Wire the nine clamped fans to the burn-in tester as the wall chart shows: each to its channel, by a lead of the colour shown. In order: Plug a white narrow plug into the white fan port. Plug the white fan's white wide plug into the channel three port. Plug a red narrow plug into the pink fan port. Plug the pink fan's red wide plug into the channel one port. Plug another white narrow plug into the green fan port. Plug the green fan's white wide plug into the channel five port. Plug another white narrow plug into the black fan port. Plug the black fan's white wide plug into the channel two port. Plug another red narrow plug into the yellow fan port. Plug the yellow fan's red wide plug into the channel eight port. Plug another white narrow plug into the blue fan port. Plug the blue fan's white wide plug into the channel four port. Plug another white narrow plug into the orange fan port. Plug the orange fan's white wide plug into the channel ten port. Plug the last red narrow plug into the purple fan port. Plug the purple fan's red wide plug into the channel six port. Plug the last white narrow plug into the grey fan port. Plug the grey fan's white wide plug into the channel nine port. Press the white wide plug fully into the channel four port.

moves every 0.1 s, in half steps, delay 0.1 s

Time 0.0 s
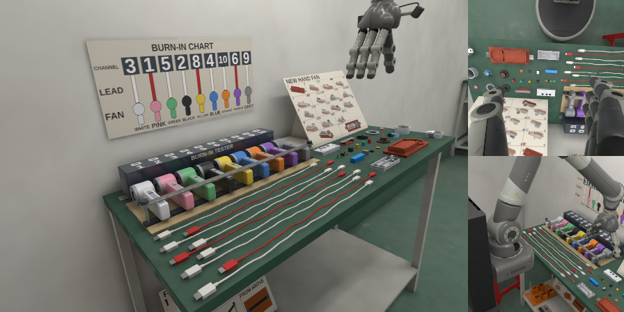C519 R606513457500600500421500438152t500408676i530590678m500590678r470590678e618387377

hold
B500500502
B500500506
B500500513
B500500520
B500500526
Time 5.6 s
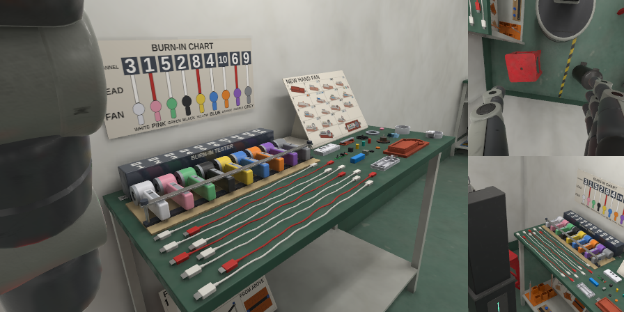C519 R501512246500600500570500428152t500408676i530590678m500590678r470590678e578387267

B500500471
R499500502 B500500463
B500500456
B500500449
B500500443
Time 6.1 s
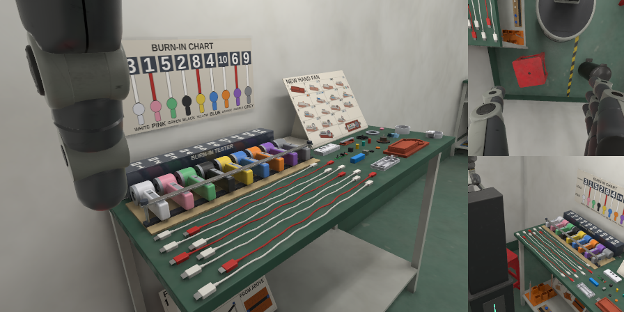C519 R493513263500600500559500419152t500408676i530590678m500590678r470590678e574387272

R500500503 B500500438
B500500434
B500500429
B500500425
B500500423
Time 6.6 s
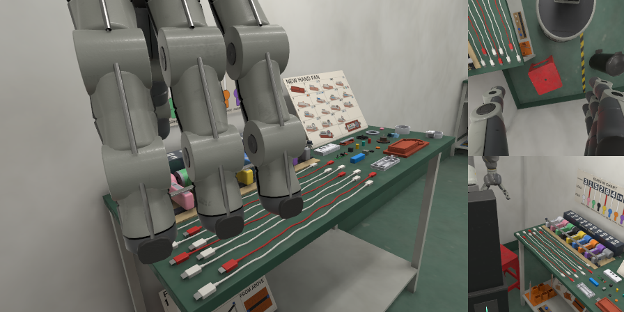C519 R487513296500600500537500407152t500408676i530590678m500590678r470590678e568387284

B500500421
B500500419
B500500419
B500500419
B500500421
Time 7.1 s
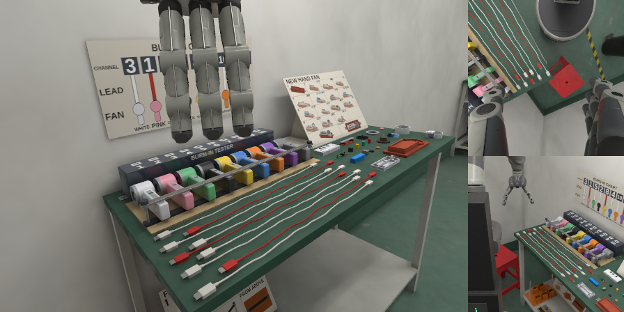C519 R492513337500600500507500400152t500408676i530590678m500590678r470590678e565387301

B500500423
B500500426
B500500430
B500500434
B500500439
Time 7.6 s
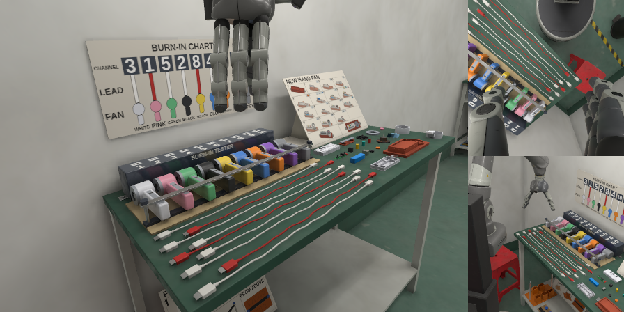C519 R507513372500600500478500402152t500408676i530590678m500590678r470590678e567387316

B500500444
B500500450
B500500457
R498500499 B500500465
B500500473
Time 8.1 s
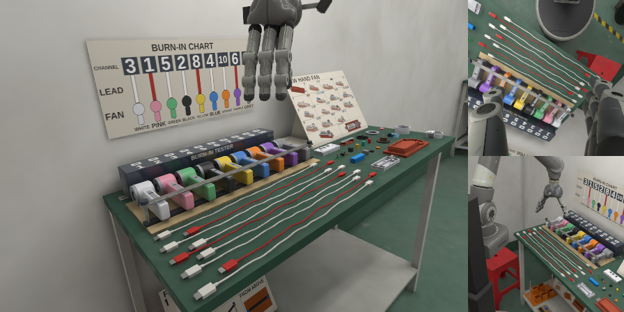C519 R522513392500600500459500409152t500408676i530590678m500590678r470590678e571387327

B500500480
R500500497 B500500487
hold
hold
B500500500
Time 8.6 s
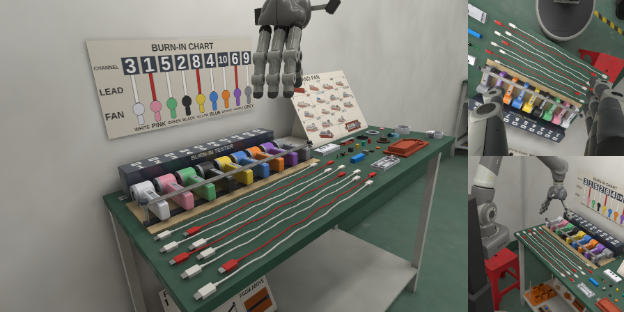C519 R527513397500600500455500411152t500408676i530590678m500590678r470590678e572387330

R500494500
R500480500e500482500
R500464500e500464500
R500456500e500456500
R502456501e500458500
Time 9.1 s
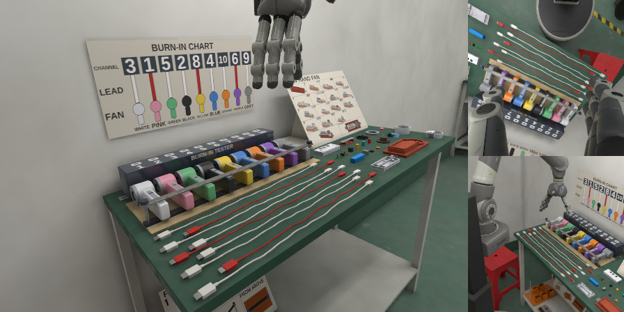C519 R527507397500600500454500411152t500408676i530590678m500590678r470590678e573383330

R500462500e499460502
R500476500e497470503
Re496486502
R500498500
hold
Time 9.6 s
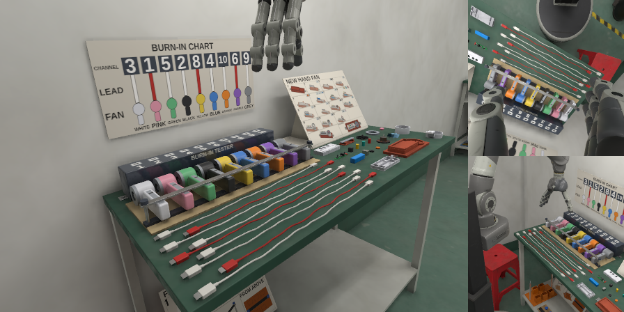C519 R527500397500600500454500411152t500408676i530590678m500590678r470590678e572374330

hold
R500500500
Ri500501499r500501499
Ri500509496r500509496
Ri500517491r500517491
Ri500527485r500527485
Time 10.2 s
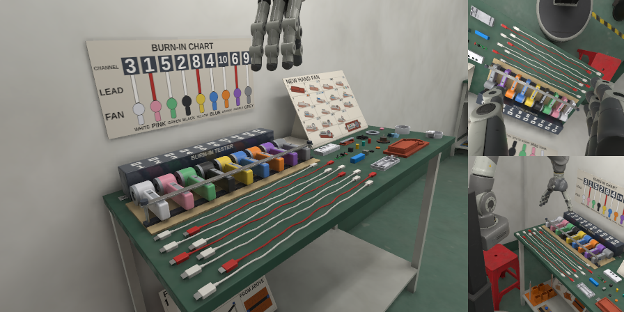C519 R527500397500600500454500411152t500408676i530595676m500590678r470595676e572374330

Ri500520488r500520488
Ri500516489r500516489
Ri500510492r500510492
hold
hold
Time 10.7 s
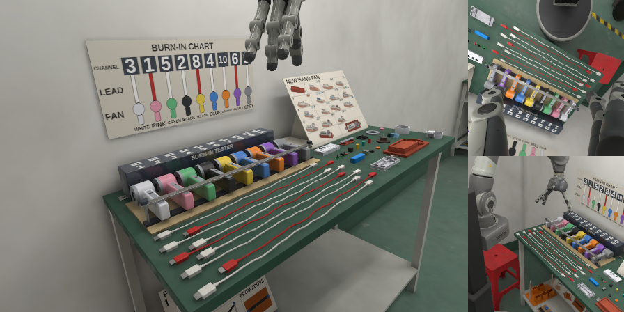C519 R527500397500600500454500411152t500407676i530623659m500590678r470623659e572374330

R503502500503502500500t500507500m500494500
R504506501507504498500t500512500m500488500
R509510502512508495500t500511500m500489500
R514516502518514491500t500510499m500490499
R516520503523516491500t500508499m500490499
R516520503525516489500t500507500m500489500
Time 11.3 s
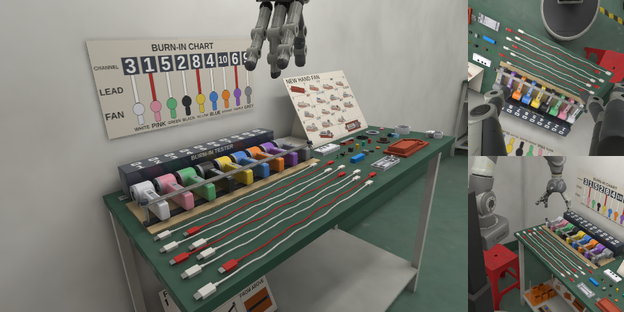C519 R529503398504600509449509415134t500420676i530623659m500577678r470623658e572374327

R516520503525516489500t500506500m500488500
R516522503525516489500t500507500m500487500
R519524503525516489500t500507500m500488500
R517522504525516489500t500508499m500488500
R517522504526516488500t500508500m500488500
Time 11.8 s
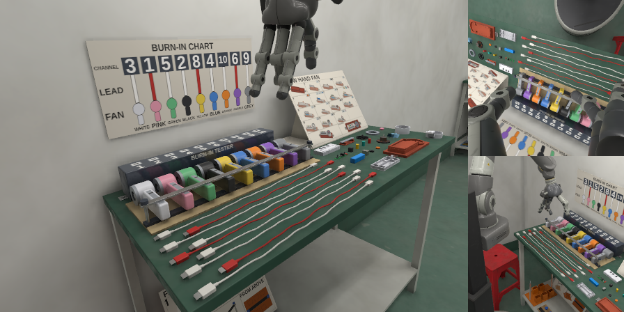C519 R534509399516594530438533429105t500430676i530623658m500559678r470623658e565375320

R516522503527516489500t500509500m500488496
R516524503526516491500t500509500m500488490
R517524504525516489500t500510500m500487484
R519524506523516491500t500510500m500489486
R519526506524516494500t500510500m500490492
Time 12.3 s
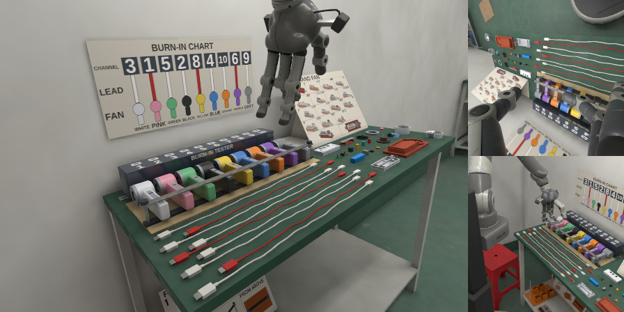C519 R540515401531583547432554450074t500441676i530623658m500539668r470623658e548385308

R522526505524518497500t500511494m500490497
R522528505524518499500t500512489m500489499
R525530505524516502500t500512484m500489499
R526532506523516504500t500513486m500495500
R527532505523516507500t500510491m500496500
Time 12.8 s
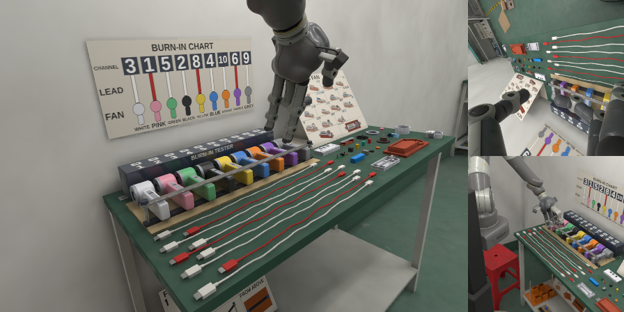C519 R546522403542570558427564476040t500459667i530623658m500523660r470623658e531402296

R529534506523516509500t500507496
R529536506522516511500t500505500
R529536506521516512500t500505501
R530534507518516516500t500508501
R529532506517516517500t500506500
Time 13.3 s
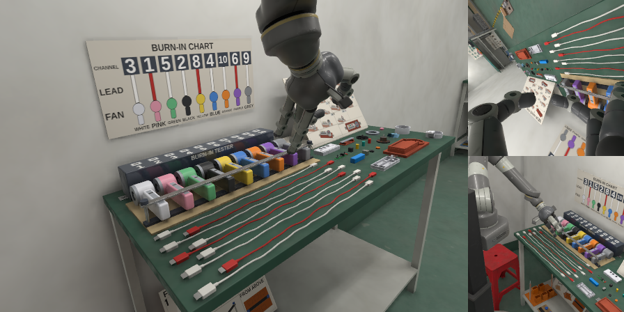C519 R554532405546560565419559502025t500471658i530623658m500519660r470623658e520423287

R529532506514518517500t500505500
R529532506513518519500t500500499m500499500
R529532506512518520500t500502498i500499500m500494497r500499500
R527530505509516521500t500500499i500501498m500499500r500501498
R526530504508516522500t500504499i500500499m500495498r500500499
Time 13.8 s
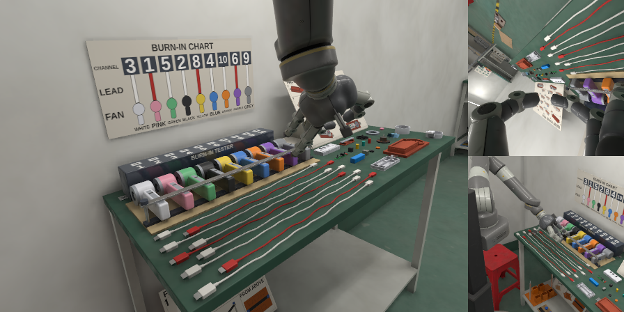C519 R562541407547559566413542525017t500477657i530623659m500518659r470623659e515435288

R526528504505516525500t500502501i500505496m500503502r500505496
R527528505502518525500i500505496m500503501r500505496
R527528505502518525500i500508493r500508493
R525528505503518524500i500504496r500504496
R523526504502516525500
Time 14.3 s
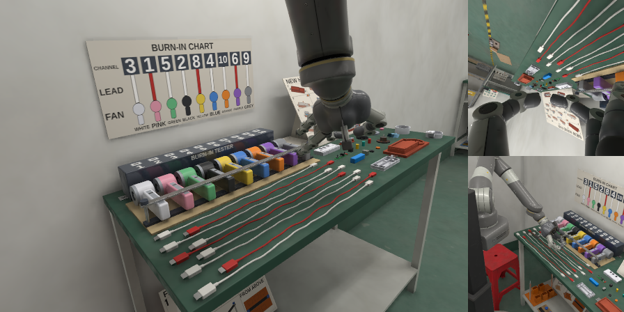C519 R569549408544566561411520542016t500479658i530623658m500518660r470623658e513436298

R523528504499516526500
R525532505498518524500
R523536504495516525500
R520536504492516525500
R520536504491516523500
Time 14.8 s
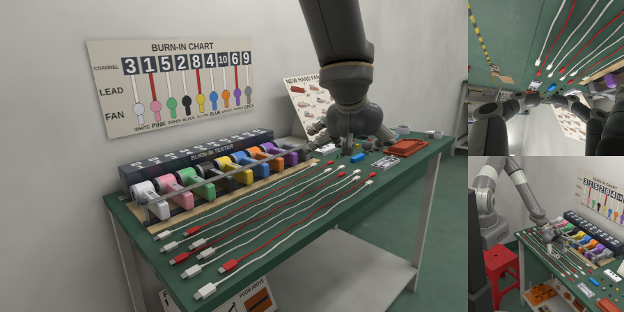C519 R575558409537575555417500556016t500479658i530625657m500519660r470625657e514431317

R517540504488514524500
R515542504483514523500
R515542504482514524500
R515540504483514523500
R513536503485512521500
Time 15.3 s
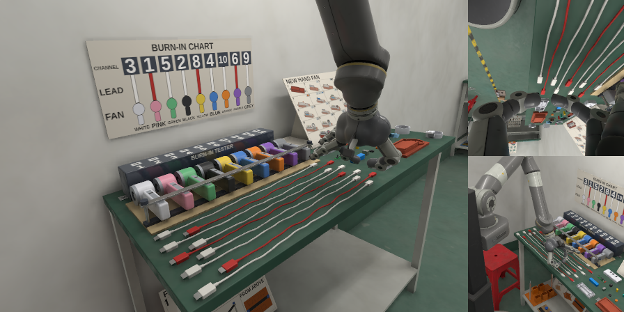C519 R580570409527588540428490568016t500479658i530625656m500519660r470625656e527422349

R508524499487508515500
R504514501492504509500
R503506500496502505500
R501502498
hold
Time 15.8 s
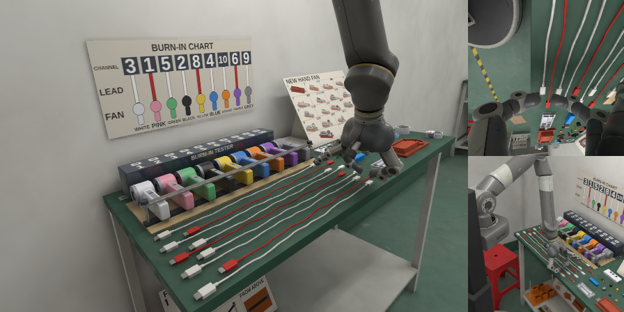C519 R582576410519593531434489574016t500479658i530625656m500519660r470625656e541419367

hold
R500504500
R502512501
R502520501
R503526500
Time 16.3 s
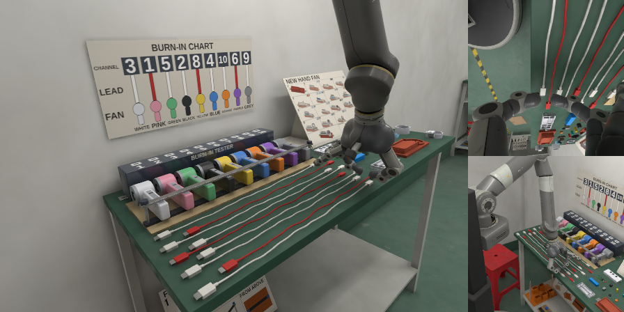C519 R582577410518593531434489574016t500479658i530625656m500519660r470625656e541420368

R500524500
R500518500
R500512500
R501510498
R500510500
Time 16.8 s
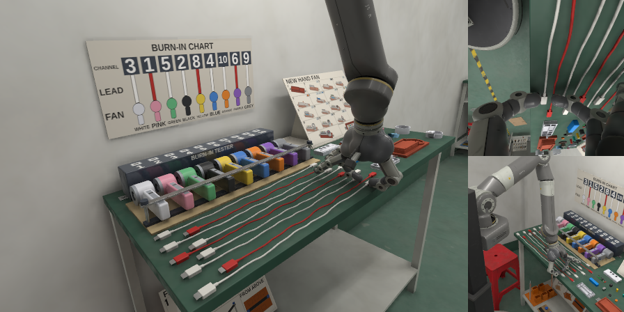C519 R582583410518593531434489574016t500479658i530625656m500519660r470625656e539426370

R500508500
R499508502
hold
Rt500499502
Rt500499503
Rt500498503
Rt500498504
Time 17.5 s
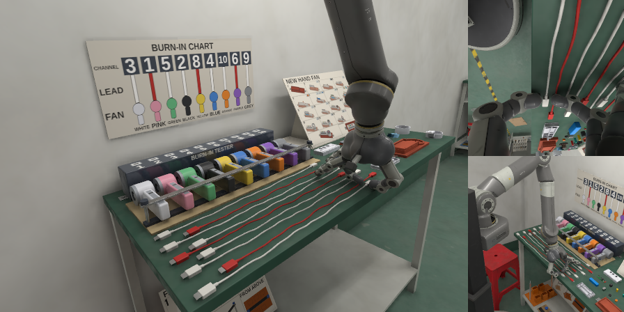C519 R582584410519594530434489574015t500480656i530625656m500519660r470625656e539427370

Rt500502503m500496500
Rt500503502m500495500
hold
Rt500503501m500495500
Rm500495500
Rt500502501m500495500
